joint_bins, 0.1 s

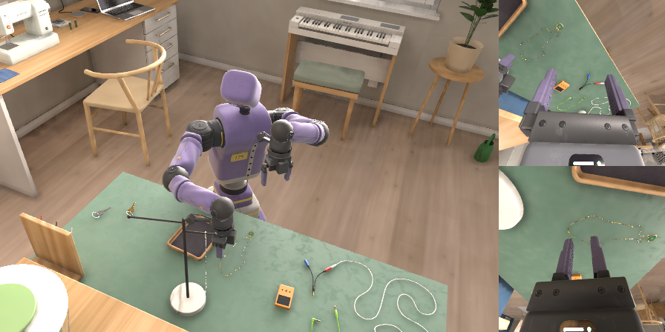R joints 99 40 -75 69 84 -103 -28, 469 -220 857, -2 0 -100, -83 56 2, 23. L joints 121 6 -72 71 -75 116 -109, 378 -16 1008, 0 0 -100, 0 100 0, 68. Torso joints 213. Camera 1201 -491 1819, -70 33 -63, 38 92 6

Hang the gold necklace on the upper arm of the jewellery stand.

125 120 126 111 124 135 117 88 128 128 128 128 128 128 128 255 128
